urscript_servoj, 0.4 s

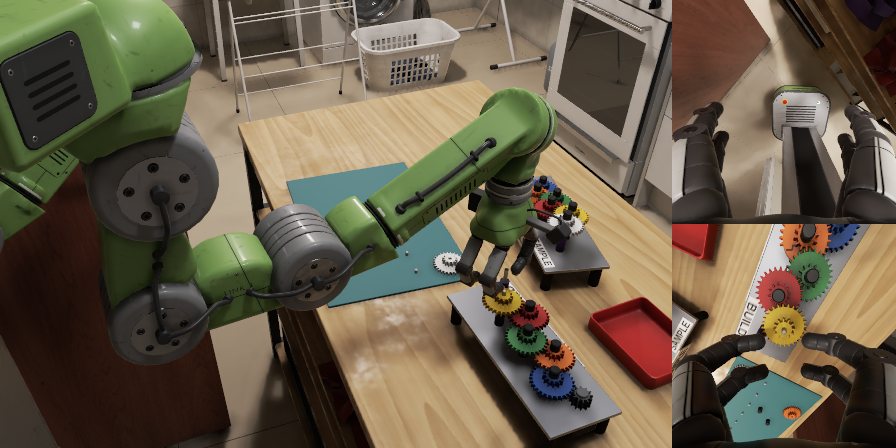R joints 39 -10 86 39 115 153 -88, 420 -473 134, 0 -1 -100, -96 27 0, 34, tips 18 -25 130, 18 25 131, -18 25 131, -18 -25 131. L joints -12 -51 90 80 105 165 -153, 363 138 106, 0 0 -100, 0 -100 0, 126, tips 18 74 147, 18 -74 147, -18 -74 147, -18 74 147. Torso joints 733. Base. Camera -285 -589 762, 70 37 -61, 44 -90 -4
servoj([0.6797, -0.1735, 1.5074, 0.6777, 2.0107, 2.6755, -1.5314]) # right
rq_move(186) # right
set_thumb([0.018, -0.025, 0.130]) # right
set_index([0.018, 0.025, 0.131]) # right
set_middle([-0.018, 0.025, 0.131]) # right
set_ring([-0.018, -0.025, 0.131]) # right
servoj([-0.2056, -0.8934, 1.5664, 1.3911, 1.8280, 2.8801, -2.6788]) # left
rq_move(0) # left
set_thumb([0.018, 0.074, 0.147]) # left
set_index([0.018, -0.074, 0.147]) # left
set_middle([-0.018, -0.074, 0.147]) # left
set_ring([-0.018, 0.074, 0.147]) # left
set_torso([0.733])
set_base([0.000, 0.000, 0.0000])

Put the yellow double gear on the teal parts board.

servoj([0.6768, -0.1689, 1.4425, 0.7261, 2.0319, 2.6499, -1.4161]) # right
set_thumb([0.018, -0.025, 0.131]) # right
set_middle([-0.018, 0.025, 0.130]) # right
servoj([-0.2057, -0.8906, 1.5615, 1.3929, 1.8292, 2.8788, -2.6775]) # left
set_base([0.000, 0.000, 0.0002])
